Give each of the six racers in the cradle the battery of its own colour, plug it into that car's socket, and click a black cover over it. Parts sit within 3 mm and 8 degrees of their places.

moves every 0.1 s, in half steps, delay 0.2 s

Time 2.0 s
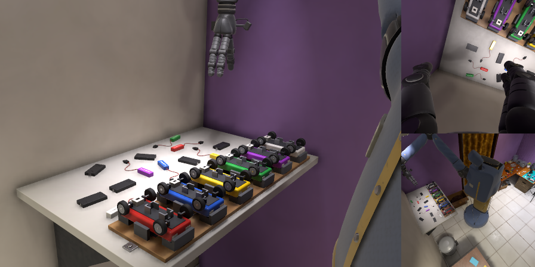C519 R522539551500600500467500406152t500408677i515590678m485590678e605416482

R501496496
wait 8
R499498496t500501500i500499500m500499500
R489508482500504500500t500509500i500491500m500491500
R478520464500508500500t500512500i500488500m500488500
R468530448500510500500t500511500i500489500m500489500
R460534440500512500500t500509499i500490499m500490499
R457538437500514500500t500507499i500489499m500489499
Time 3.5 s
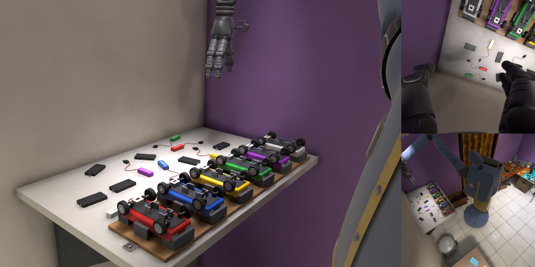C519 R518542546500600500464500407139t500418677i515580679m485580679e605418483

R457538437500514500500t500506500i500489500m500489500
R457538435499514502500t500506500i500488500m500488500
R457538435499514502500t500507500i500488500m500488500e477522522
R458538437499514502500t500508500i500488500m500488500
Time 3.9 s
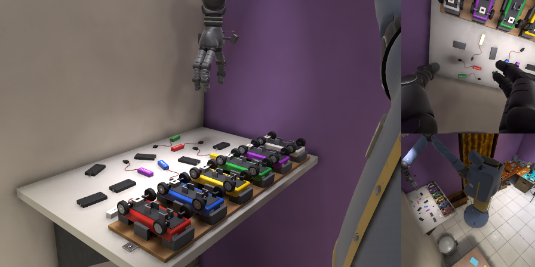C519 R509551533501600501454501411118t500427677i515567678m485567678e601422487

R457536437499512502500t500508500i500488500m500488500
R459538435498512501500t500509500i500488499m500488499
R462534440500512500500t500509500i500488495m500488495
R469528451500510500500t500509500i500488489m500488489
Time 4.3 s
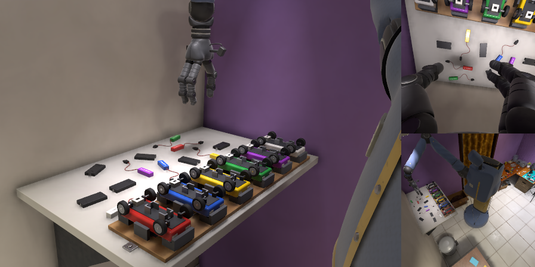C519 R499560520500600501446501416095t500436677i515553678m485553678e594425491

R477518466499508502500t500509500i500487483m500487483
R489508480t500510500i500489487m500489487
Rt500512493i500490493m500490493
Rt500512488i500491498m500491498
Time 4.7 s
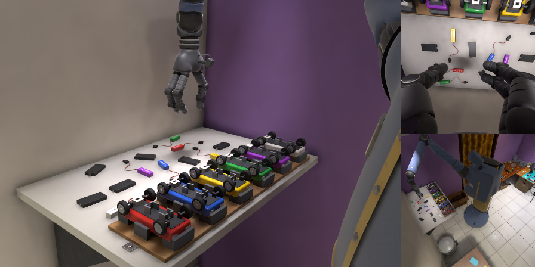C519 R493566511500600501440501420063t500448677i515534662m485534662e589427493

Rt500512483i500494499m500494499
Rt500512487
Rt500509493
R501494496t500507498i500499500m500499500
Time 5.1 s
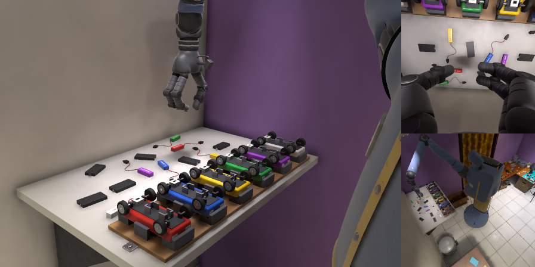C519 R493566511500600500440500420041t500463663i515527660m485527660e589428493

Rt500503501i500499500m500499500
R501494496t500498502i500495498m500495498
Rt500502500i500499500m500499500
Rm500501500
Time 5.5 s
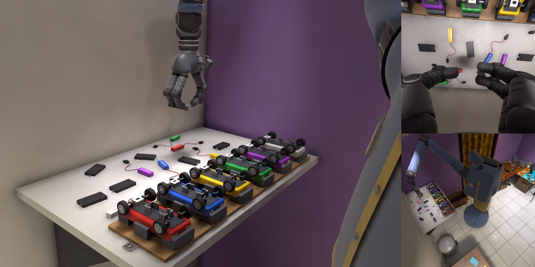C519 R493565511500600500440500420032t500470659i515525660m485525660e590427493

Ri500502501m500502501
B499503504
Rt500501500 B497511516
B493522532
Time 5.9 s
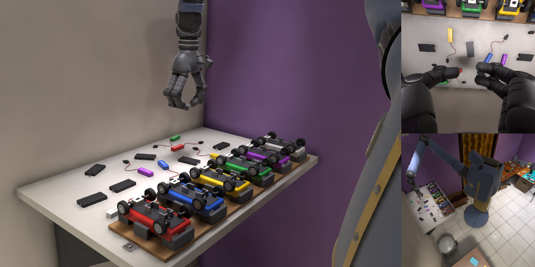C519 R492566510500600500440500420030t500472659i515525660m485525660e589427492

B489533547
B486541559
B484546566
B484548569
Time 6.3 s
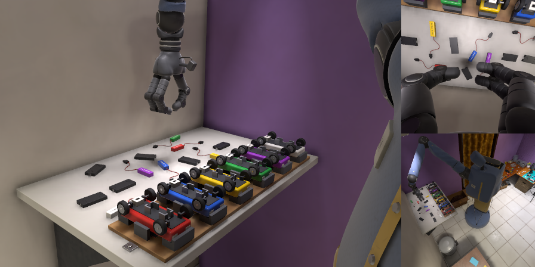C519 R472565488500600500449500414030t500473659i515525660m485525660e567427477

B484546567
B486540558
B489533547
B493522532
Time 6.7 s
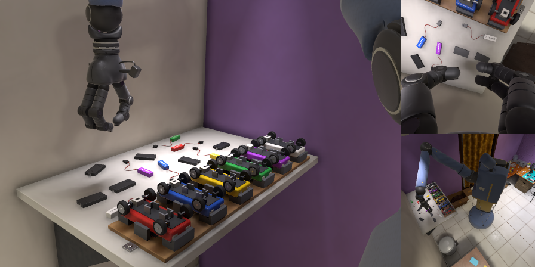C519 R442565441500600501467501406030t500473659i515525660m485525660e538427450

B497510516
hold
hold
hold
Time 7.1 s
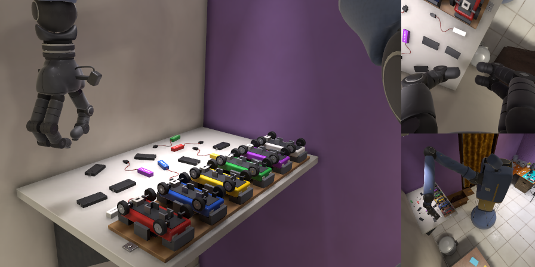C519 R433566422500600501474500403030t500473659i515525660m485525660e529428441

hold
hold
hold
hold
